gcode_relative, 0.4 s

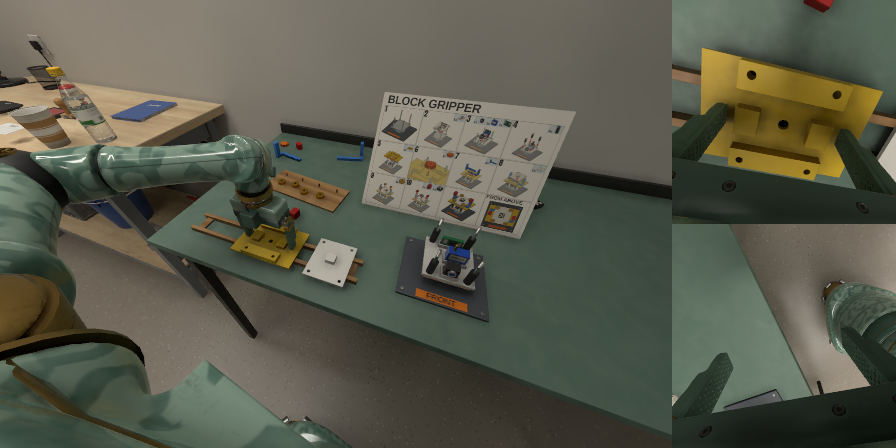R 387 -350 198, 1 0 -100, -100 5 -1, 110. L 420 349 33, 0 0 -100, 14 -99 0, 110. Base. Head 29 46. Camera 185 39 445, 61 33 -72, 48 -88 0

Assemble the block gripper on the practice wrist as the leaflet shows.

T2 G91 G1 X-0.2 Y0.7 Z0.4 A0.0 B0.1 C0.0 S81.2
